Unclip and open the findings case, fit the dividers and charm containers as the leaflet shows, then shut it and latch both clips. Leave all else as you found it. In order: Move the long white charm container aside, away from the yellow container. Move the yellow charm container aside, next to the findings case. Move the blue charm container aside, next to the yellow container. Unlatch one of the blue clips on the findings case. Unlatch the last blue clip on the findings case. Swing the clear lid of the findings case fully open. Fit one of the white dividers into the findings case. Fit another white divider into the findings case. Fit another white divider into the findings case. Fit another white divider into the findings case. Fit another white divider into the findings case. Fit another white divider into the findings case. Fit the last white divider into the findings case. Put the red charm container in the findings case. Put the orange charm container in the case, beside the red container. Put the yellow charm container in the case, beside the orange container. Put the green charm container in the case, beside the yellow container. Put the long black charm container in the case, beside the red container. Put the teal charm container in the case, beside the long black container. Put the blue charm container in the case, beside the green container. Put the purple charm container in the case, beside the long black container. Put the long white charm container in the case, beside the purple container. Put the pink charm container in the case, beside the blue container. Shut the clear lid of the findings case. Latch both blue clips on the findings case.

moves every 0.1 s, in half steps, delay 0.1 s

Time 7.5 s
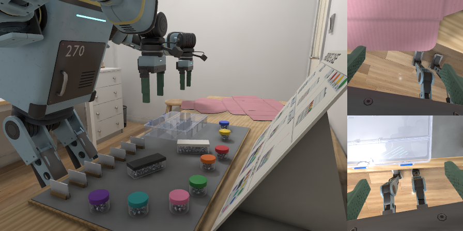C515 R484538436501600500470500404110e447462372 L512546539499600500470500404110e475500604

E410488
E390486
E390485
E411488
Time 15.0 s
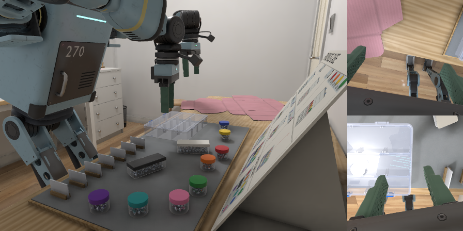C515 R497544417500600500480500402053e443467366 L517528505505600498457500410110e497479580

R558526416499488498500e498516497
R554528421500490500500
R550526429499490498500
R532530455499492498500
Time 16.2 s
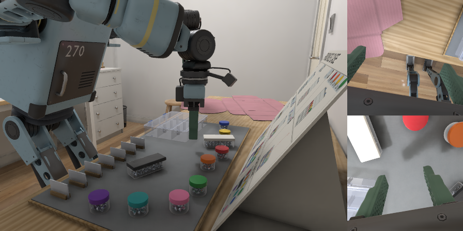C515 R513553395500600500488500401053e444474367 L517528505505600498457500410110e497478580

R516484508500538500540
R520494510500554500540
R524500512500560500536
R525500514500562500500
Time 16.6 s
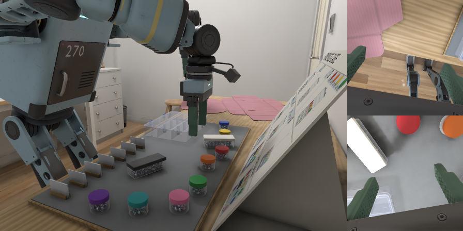C515 R516551397500600500459500409090e446474369 L517528505505600498457500410110e497478580

R524500512500562500500
R524500512500562500500
R524500512500562500500e519494526
R525500511499562498500e519496526
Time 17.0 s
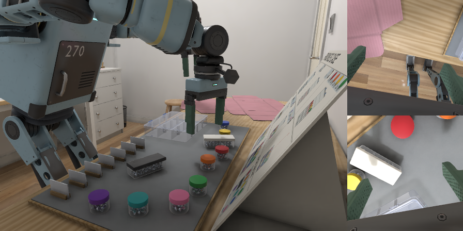C515 R521551400500600500422500437104e450475374 L517528505505600498457500410110e497478580

R525500511497562500500e520502528
R522502514498562501500e518506529
R523502511500558500500e516506525
R521504509500552497500e516508523
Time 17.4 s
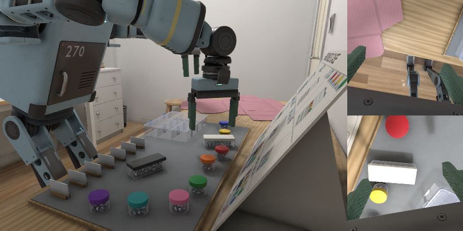C515 R526551403500600499402499478104e455475381 L517528505505600498457500410110e497479580

R513514508500536500500e511510519
R509514506499522498500
R504512502
R502504499500502500500
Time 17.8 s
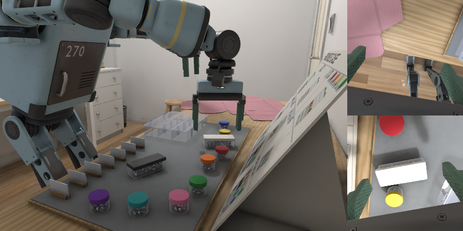C515 R529554404500600499400500502104e457477385 L517528505505600498457500410110e497478580

hold
hold
R506516508500502500494
R512530513500506500487
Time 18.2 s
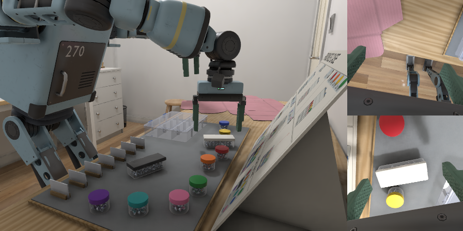C515 R529554404500600500400500503104e457477385 L517528505505600498457500410110e497478580

R509538513
R504532505
R500520500
R502506499499500498484
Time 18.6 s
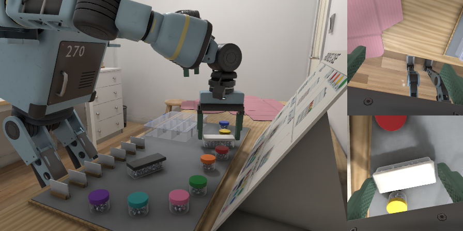C515 R531561406499600500400500505091e459482389 L517528505505600498457500410110e497478580

R500500500
hold
hold
R500496500
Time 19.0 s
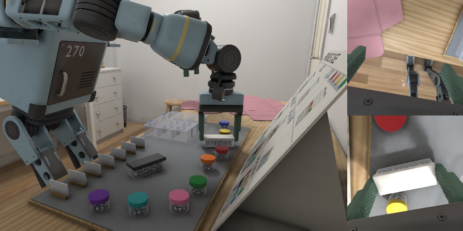C515 R531561406500600499400500505083e459482389 L517528505505600498457500410110e497478580

R500476500500500500490
R499456498500498500500
R486448491501482502500
R469454485501462502500
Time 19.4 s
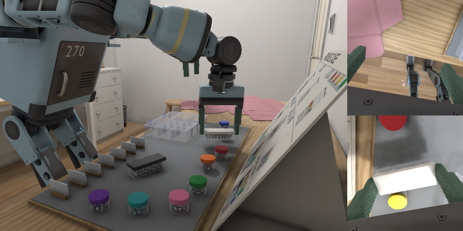C515 R529554405500600499400500500083e458478386 L517528505505600498457500410110e497478580

R458472476501446502500
R451490474501438502500
R449500470501436502500
R450500472500436500500
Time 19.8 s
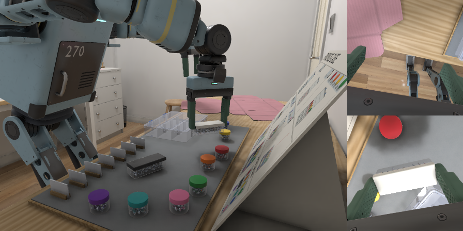C515 R521550401500600499407500463083e452474377 L517528505505600498457500410110e497478580

R450500472500436500500e460488455
R448500473501436502500e460488458
R450506472501436502500e462496461
R452518475501440502500e461504464
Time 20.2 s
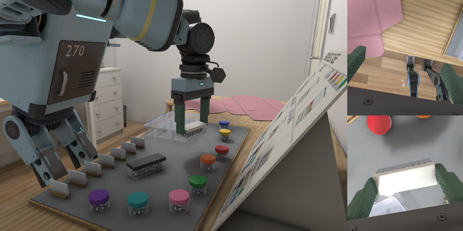C515 R509551394500600499439500421083e441472365 L517528505505600498457500410110e497478580

R467532482501458502500
R483548490500478500500
R494548495500492500500
R499532498
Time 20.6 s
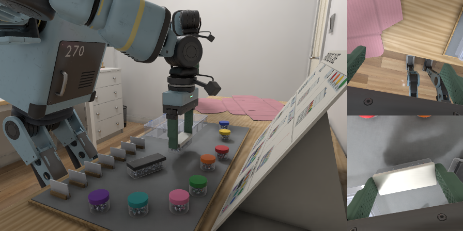C515 R504558391500600500457500410083e438475362 L517528505505600498457500410110e497478580

R500514500500500500500
hold
R500500500
hold
R500500500500500500510
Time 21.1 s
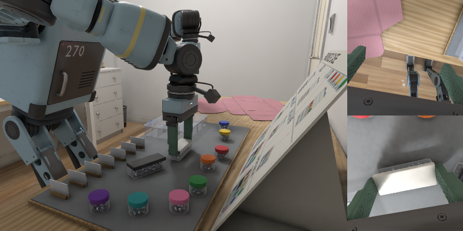C515 R504561391500600500457500410083e439477362 L517528505505600498457500410110e497478580

hold
hold
hold
R500496500
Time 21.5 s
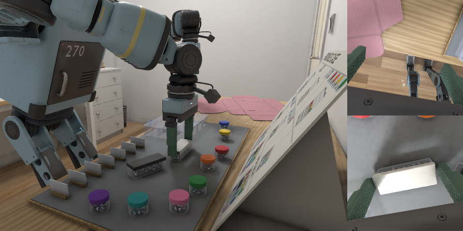C515 R504561391500600500457500410093e439477362 L517528505505600498457500410110e497478580

R500478500
R505458504500500500461
R525448521
R549454541
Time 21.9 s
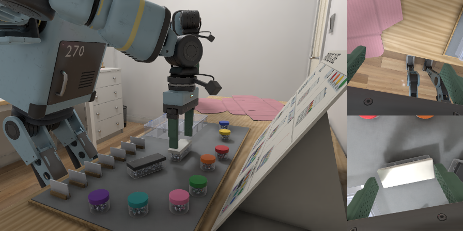C515 R505555391500600500457500410076e438475362 L517528504505600498457500410110e497478580

R570472556
R580490563
R585500567e571512592
R584502565
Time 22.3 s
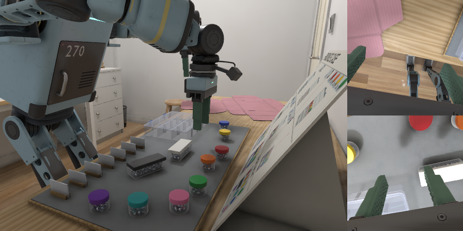C515 R520550404500600500457500410054e449474373 L517528505505600498457500410110e497478580

R579502561499500498500
R571506554
R550516538
R526522518
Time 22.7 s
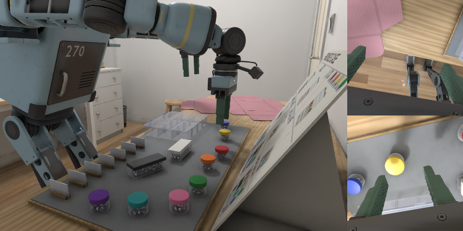C515 R536551416499600500457500410054e462479395 L517528505505600498457500410110e497478580

R508514504
R503504500
R502500499
hold
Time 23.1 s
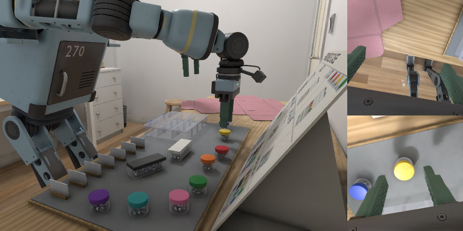C515 R538554418500600500457500410054e464482402 L517528504505600498457500410110e497478580

R500504500499500498494
R498516501
R498530504500500500491
R498536504
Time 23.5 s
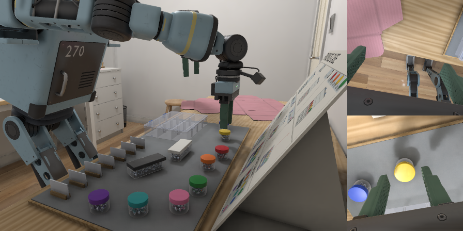C515 R537556418500600499457500410042e464483402 L517528505505600498457500410110e497478580

R500530503
R500516500
hold
hold
